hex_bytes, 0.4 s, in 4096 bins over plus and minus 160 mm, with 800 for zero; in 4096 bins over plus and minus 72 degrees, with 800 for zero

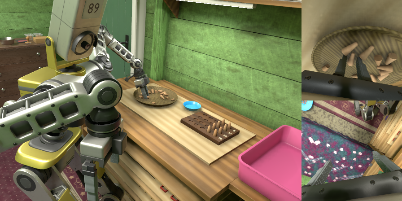R -79 382 399, 0 100 0, 23 0 97, 110. L 9 604 1317, 34 93 -10, 30 0 95, 25. Base. Camera 636, 3 43 90, 100 -6 0

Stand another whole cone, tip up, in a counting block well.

800800800800800800000800800800800800800E4C800800800
